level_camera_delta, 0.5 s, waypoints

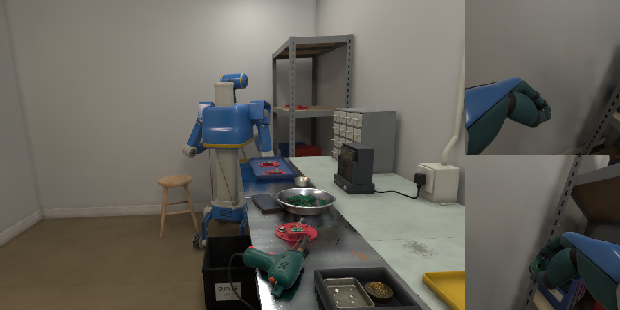R 275 421 2670, 12 71 69, 66 -58 48, 22, tips 17 29 124, 24 65 125, 6 65 125. L 18 455 2694, 76 64 11, 5 11 -99, 0, tips 15 -41 124, 21 -51 125, 4 -49 125. Base. Camera 582, -1 20 98, 100 4 0

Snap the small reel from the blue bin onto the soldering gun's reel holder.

R500451499500500500485t503541479i496476490m500479490 L500451500t501497499i500503499m500500499 B500500500
